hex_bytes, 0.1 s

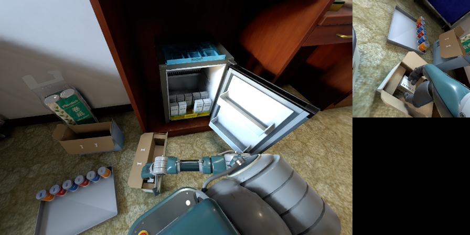R -139 794 178, 16 99 3, -98 16 8, 31, tips 15 25 125, 24 73 125, 6 69 125, -10 40 66, -21 39 60. Base. Head -32 52. Camera 939, 0 79 61, 100 0 0

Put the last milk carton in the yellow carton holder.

8028048107427F280BACF8008008007FB7F0809800800800800800800800800800800800800800800
